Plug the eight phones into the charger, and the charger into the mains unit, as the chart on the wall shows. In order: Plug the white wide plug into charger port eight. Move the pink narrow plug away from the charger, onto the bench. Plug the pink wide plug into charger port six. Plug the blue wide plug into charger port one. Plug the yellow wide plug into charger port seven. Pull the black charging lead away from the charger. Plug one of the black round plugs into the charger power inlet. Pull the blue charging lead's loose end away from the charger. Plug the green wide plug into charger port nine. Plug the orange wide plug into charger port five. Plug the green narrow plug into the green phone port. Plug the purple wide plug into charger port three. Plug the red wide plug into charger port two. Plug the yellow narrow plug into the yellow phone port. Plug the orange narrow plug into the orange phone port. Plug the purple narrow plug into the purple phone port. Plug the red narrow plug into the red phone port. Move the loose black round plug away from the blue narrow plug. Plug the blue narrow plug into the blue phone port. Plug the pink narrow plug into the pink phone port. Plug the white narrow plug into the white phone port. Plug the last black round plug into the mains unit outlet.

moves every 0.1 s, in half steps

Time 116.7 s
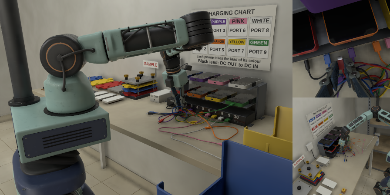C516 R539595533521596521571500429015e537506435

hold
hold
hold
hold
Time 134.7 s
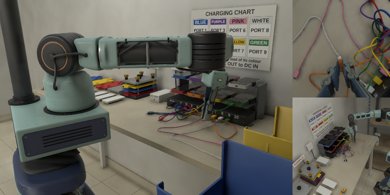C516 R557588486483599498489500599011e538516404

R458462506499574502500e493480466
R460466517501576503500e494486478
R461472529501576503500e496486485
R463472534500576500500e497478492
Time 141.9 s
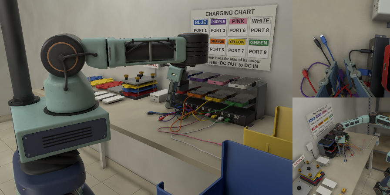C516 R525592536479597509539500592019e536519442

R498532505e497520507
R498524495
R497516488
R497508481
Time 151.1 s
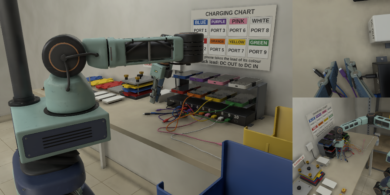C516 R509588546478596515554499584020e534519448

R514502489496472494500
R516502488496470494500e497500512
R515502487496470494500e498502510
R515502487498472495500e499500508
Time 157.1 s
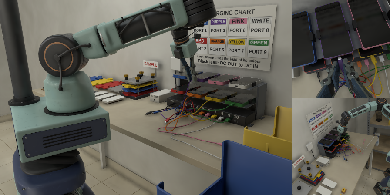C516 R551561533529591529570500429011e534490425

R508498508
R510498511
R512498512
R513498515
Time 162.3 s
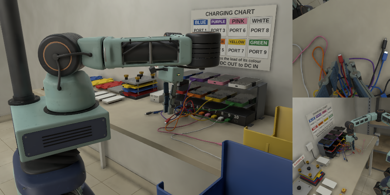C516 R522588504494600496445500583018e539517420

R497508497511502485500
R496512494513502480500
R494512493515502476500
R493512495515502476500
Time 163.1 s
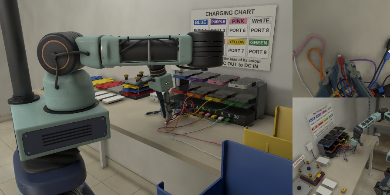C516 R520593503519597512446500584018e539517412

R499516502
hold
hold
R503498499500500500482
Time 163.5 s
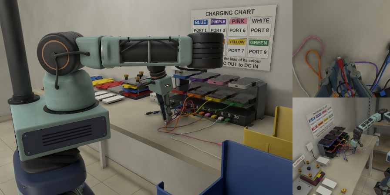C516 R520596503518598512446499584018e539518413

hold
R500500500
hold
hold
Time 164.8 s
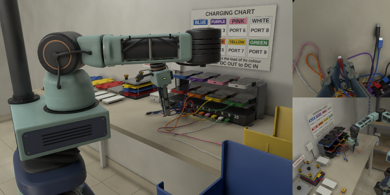C516 R519589507515599505477499597011e539515421

R494470533499568513500
R496474533498572514500
R500478535501570513500e497504536
R500480539506570511500
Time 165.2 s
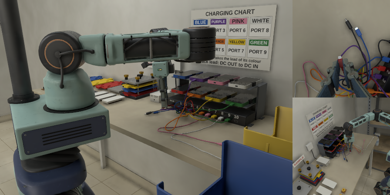C516 R519583514505600498530500596011e538515431

R503484538509572510500
R503486538509570510500e498506510
R505486539510570511500e499514508
R506486542511568509500e499510506
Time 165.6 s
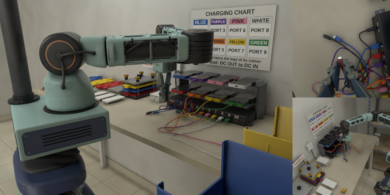C516 R519580522498600503571500571011e538517434

R507486543512570507500e499502506
R509490543513572506500e501502507
R510494537514570502500e501502498
R510498531516568498500e502502495
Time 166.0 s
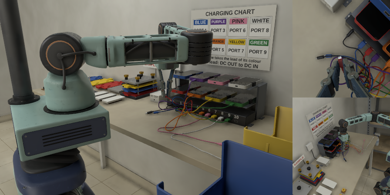C516 R521577532498599514598499518011e537517436

R511498529515572496500e501500498
R513498530515570496500e500498509
R514500532515570496500e497498516
R515502531515570496500e496500524
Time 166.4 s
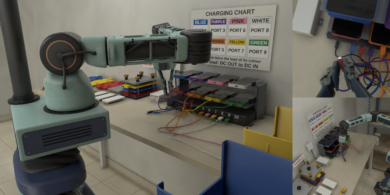C516 R524577539512597523593497464011e537517438

R512502523512562497500e496500524
R508500517512554497500e496500520
R507498514508536497500e496500518
R510500517504518500500e496500518
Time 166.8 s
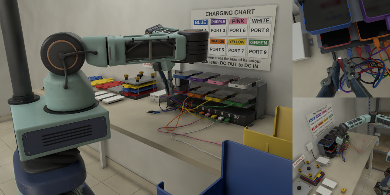C516 R527577543524594524573499431011e536517442

R513500519502506501500e497500516
R512500516e497502512
R509500510
hold
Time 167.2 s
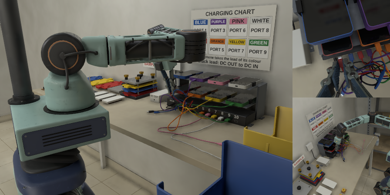C516 R529577546524594524571500429011e535517445

hold
hold
hold
hold
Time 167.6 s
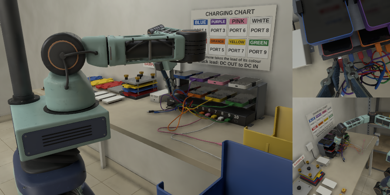C516 R529577546524594524571500429011e535517445

hold
hold
hold
hold
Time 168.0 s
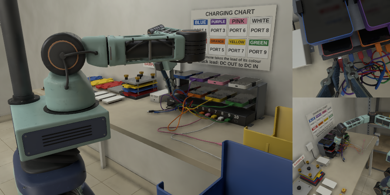C516 R529577546524594524571500429011e535517445

hold
hold
R500500500501500503500
R502500501505500504500
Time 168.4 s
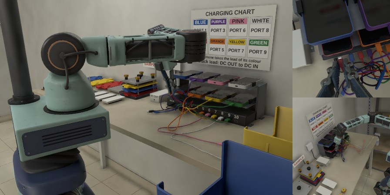C516 R529577546523594524571500430011e535517445

R504500502508500508500
R504500500509500508500
R502500501508500508500
R502500501506500507500
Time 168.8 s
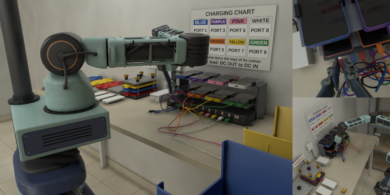C516 R530577546518594529571509430011e536520440

R503500503
R505500504
R504502506
R505502509
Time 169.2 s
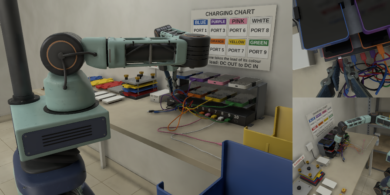C516 R531578547516594530571510430011e536520440

R509500510
R512500512
R514500513e498508505
R515502515
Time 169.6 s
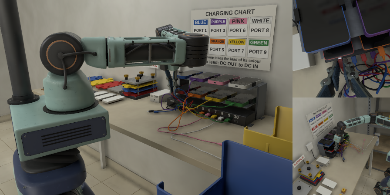C516 R532577548515594529571510430011e536520442

R515502515
hold
R506500507
R503500503
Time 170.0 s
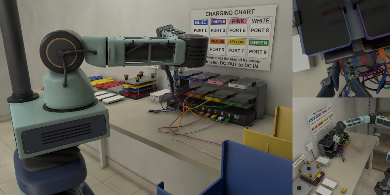C516 R532577549516594529571510430011e536520442

R500500500
R498500499
R498500499
R498500499
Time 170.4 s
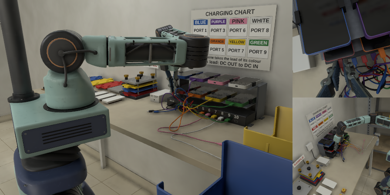C516 R532578549517594531571510430011e536520441

hold
hold
hold
hold
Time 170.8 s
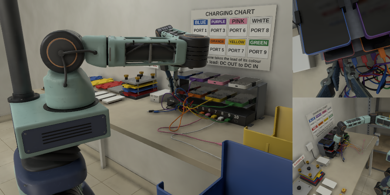C516 R532578549517594531571511430011e536520441

hold
hold
hold
hold
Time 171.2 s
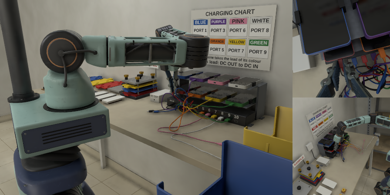C516 R532578549517594531571511430011e536520441

R498500499500502500510
R498500499500502500508
hold
hold
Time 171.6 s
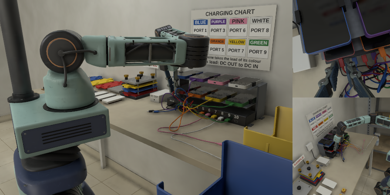C516 R532578549517594531570511429019e536520441

R501500498
R497490497
R492474494500498500500
R484470497498484499500
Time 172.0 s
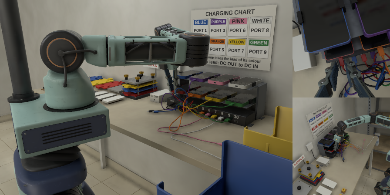C516 R531575548517594531570510430019e536519440

R475478502496464500500e500496500
R469490510496444500500e498506504
R462498516493432501500e496504514
R460500515493426501500e494504524
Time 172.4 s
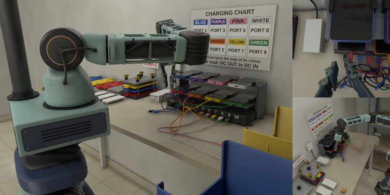C516 R525572549505595531592509461019e536518442

R461502514494424499497e493504525
R463504505495426498500e493504521
R460510497495424498500e492506523
R458516490495424496500e492508523
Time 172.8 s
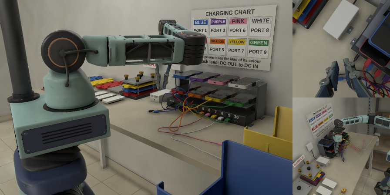C516 R516573551489596525598507518016e534519447

R461522485496424494500e493510521
R462520481496424494500e493510516
R465518480496424494500e492506518
R469520480498424495500e493504516
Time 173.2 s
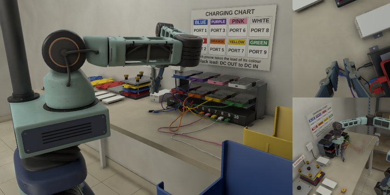C516 R507577547482597514572504569016e533521451

R474524480499424493500e493508516
R480526480499424493500e492506518
R486528478501426494500e494508513
R492532479502428495500e497510507
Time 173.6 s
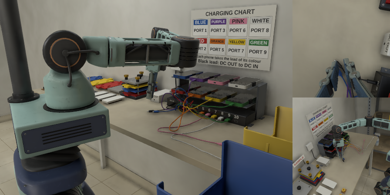C516 R503583542482598503523502597016e531523454

R497536477502432495500e498514499
R499528482502446495500e499512497
R499520488502462496500
R501510494501480498500
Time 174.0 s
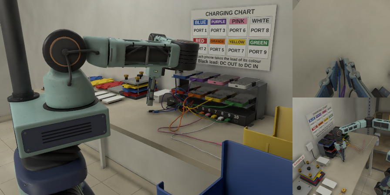C516 R502589538485599497481500598016e531525454

hold
hold
hold
R497512501500502500500
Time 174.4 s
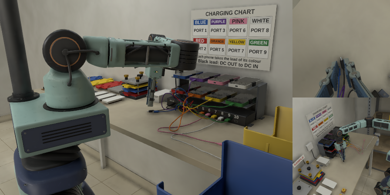C516 R502590538486599497478500598016e531525454

R496522500498504499500
R496528500498506499500
R497528501
R500526500
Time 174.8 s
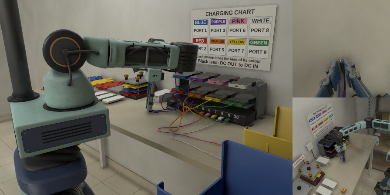C516 R502595538486599497481501598016e531527455

R500520500e499516497
R500512500
hold
hold
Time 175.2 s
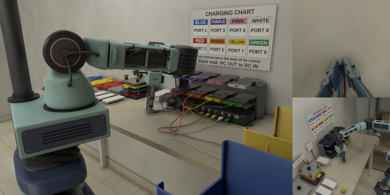C516 R502598538486599497481500598016e530529455

R500500500500500500484
hold
hold
hold
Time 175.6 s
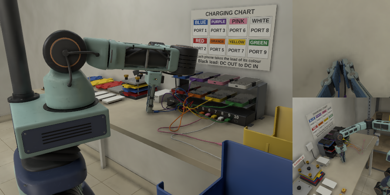C516 R502598538486599497481500598010e530529455

hold
hold
R497494503
R490486507
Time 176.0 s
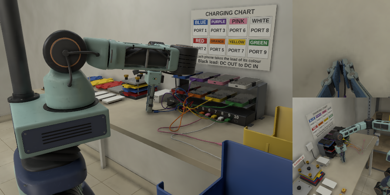C516 R501597539486599497481500598010e530529455

R489484510500506500500
R490490513500516500500
R490494517500526500500
R488494521500530500500e493506510
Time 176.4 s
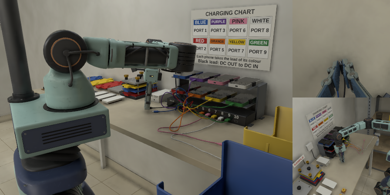C516 R499595542486599499496501600010e530527457

R487494525502530501500
R485496528502532501500
R482498531500532500500
R481498533500530500500
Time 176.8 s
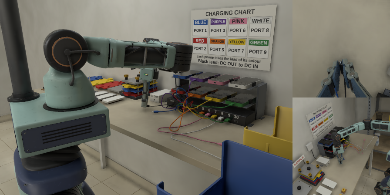C516 R495594549486599502520501598010e527527461

R482498531501526498500
R483498530503526499500e487504525
R483498528502522501500e488510517
R487500519500516500500e490506513
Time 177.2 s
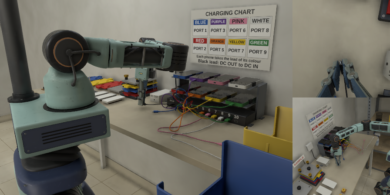C516 R492594555487599505537500593010e525528466

R493500510500510500500e495500507
Re500500500
hold
hold
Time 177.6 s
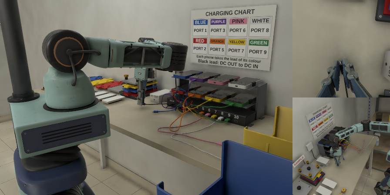C516 R491594555487599505539500592010e524528467

hold
hold
hold
hold
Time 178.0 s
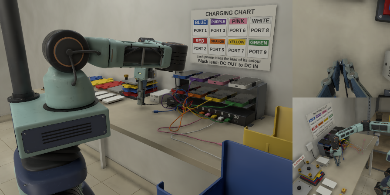C516 R491594555487599505539500592010e524528467

hold
hold
hold
hold
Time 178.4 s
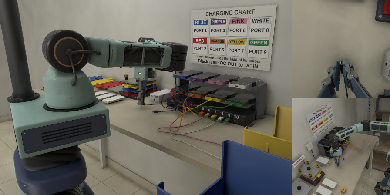C516 R491594555487599505539500592010e524528467

hold
hold
hold
hold
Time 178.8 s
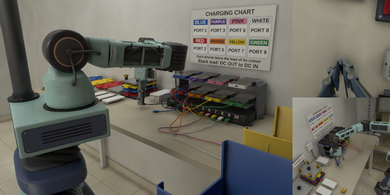C516 R491594555487599505539500592010e524528467

hold
hold
hold
hold
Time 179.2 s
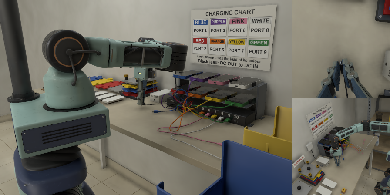C516 R491594555487599505539500592010e524528467

hold
R489504515500506500500
R481506529500512500500
R476508535500514500500
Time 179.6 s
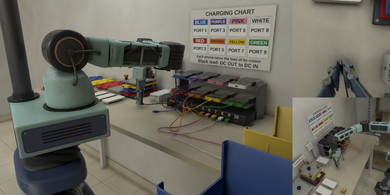C516 R489594558487599506543501590010e522527470

R476510535500516500500
R482516527
R490518517503504499510
R497512507503502499509e497512503
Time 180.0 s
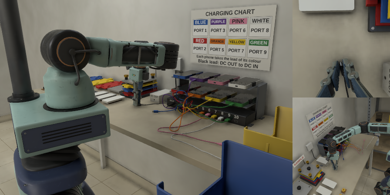C516 R485598565488599507550500586016e518528475

hold
hold
R502496501
R501484498
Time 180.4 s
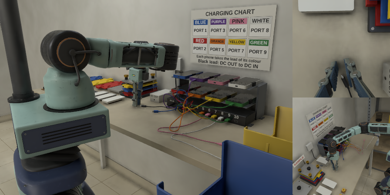C516 R485597565488599507550500586019e518529475

R502470495499498502500
R508470482500492504500
R516474463502484505500e528502460
R525478443505476509500e539512441
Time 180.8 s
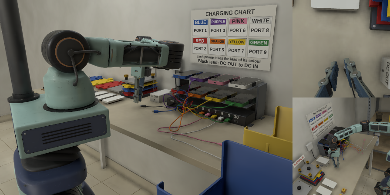C516 R487592560486599507545500589019e521527471

R530482432503470512500e541514431
R537490431503468512500e537514431
R543498436502468510500e530514437
R548504440500470509500e523510449
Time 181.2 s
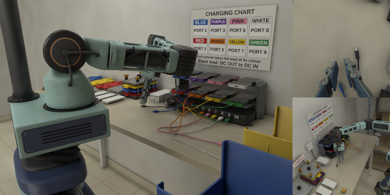C516 R497589544475597506520499598019e530530456

R549510447499472508500e516510459
R538512462499478506500e509508474
R526508476498486504500e505506485
R514504489
